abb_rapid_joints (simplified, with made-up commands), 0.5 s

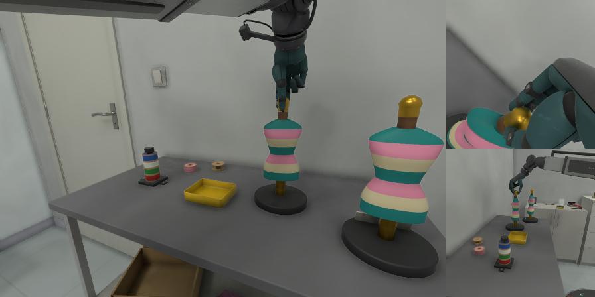R joints 26 97 103 20 -67 -35, 675 -224 1068, -2 -1 -100, 99 12 -2, 17, tips 14 28 122, 23 59 122, 5 61 123, -8 28 64, -17 30 56. Torso joints 699. Base. Camera 140 -317 1094, 87 43 -25, 43 -90 -4
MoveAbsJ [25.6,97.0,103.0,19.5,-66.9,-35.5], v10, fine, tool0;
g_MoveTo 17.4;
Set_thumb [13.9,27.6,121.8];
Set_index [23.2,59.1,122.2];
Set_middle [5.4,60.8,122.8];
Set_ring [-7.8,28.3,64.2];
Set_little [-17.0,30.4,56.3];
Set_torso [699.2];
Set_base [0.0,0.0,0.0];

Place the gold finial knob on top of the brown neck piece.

MoveAbsJ [14.3,96.9,102.3,-26.4,-71.9,48.0], v400, fine, tool0;
g_MoveTo 2.8;
Set_thumb [16.4,48.2,114.9];
Set_index [22.0,52.1,120.2];
Set_middle [5.7,50.3,118.2];
Set_ring [-8.1,28.6,63.5];
Set_little [-16.5,30.5,57.6];
Set_base [0.2,-0.2,0.0];
